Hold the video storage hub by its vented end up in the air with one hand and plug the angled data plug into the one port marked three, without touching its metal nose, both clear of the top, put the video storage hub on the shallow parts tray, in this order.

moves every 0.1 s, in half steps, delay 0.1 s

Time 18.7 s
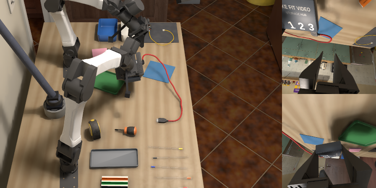C548 R495823570508579561404522484070 L505806608566575498507496600036

R427486537490410511500 L391522608496486501500
R415490535493406517500 L408522580496490499500
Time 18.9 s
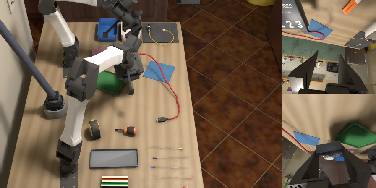C548 R493823572498581558407520468070 L498807619566575503500497600074

R406496531496404522500 L431520548496496501500
R400500526500404526500 L456518519
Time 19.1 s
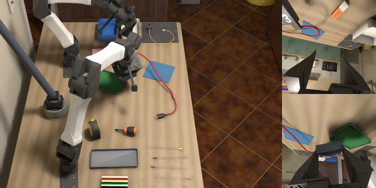C548 R489823574485583553415517451070 L491808626567574506494497600075

R397504524505408529500 L476516500497506504500
R395508521511412530500
